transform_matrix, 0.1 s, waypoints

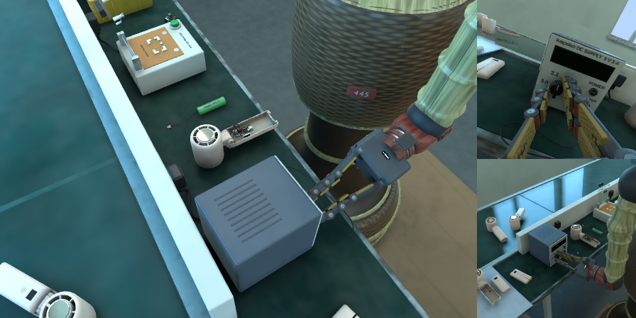R 498 -46 57, 78 -61 -12, -54 -76 37, 22. Camera 823 -65 656, -53 -19 -82, -28 96 -4
matrix: 0.318 -0.537 0.781 0.498 0.228 -0.757 -0.613 -0.046 0.920 0.374 -0.118 0.057; gripper: 0.022

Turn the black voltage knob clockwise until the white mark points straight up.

matrix: 0.328 -0.530 0.782 0.499 0.225 -0.761 -0.609 -0.044 0.918 0.376 -0.130 0.055; gripper: 0.014
